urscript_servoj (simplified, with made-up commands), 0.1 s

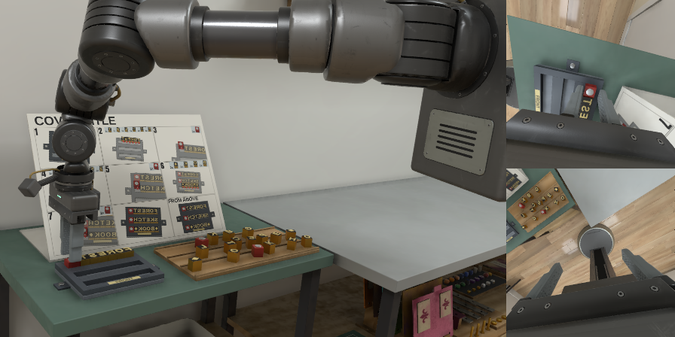R joints 140 3 -88 115 -67 46 -147, 317 8 451, 0 0 -100, 0 -100 0, 110. L joints 87 66 -119 70 -60 9 24, 453 638 45, 0 0 -100, 95 31 0, 29. Torso joints 798. Camera -509 710 430, 90 -39 -21, -37 -92 10
right: servoj([2.4462, 0.0529, -1.5431, 2.0108, -1.1658, 0.8019, -2.5665])
right: rq_move(0)
left: servoj([1.5231, 1.1604, -2.0690, 1.2164, -1.0492, 0.1575, 0.4175])
left: rq_move(188)
set_torso([0.798])

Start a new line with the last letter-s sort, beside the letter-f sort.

right: servoj([2.4458, 0.0530, -1.5439, 2.0102, -1.1659, 0.8015, -2.5676])
left: servoj([1.5593, 1.1687, -2.0489, 1.3089, -1.0955, 0.1143, 0.4554])
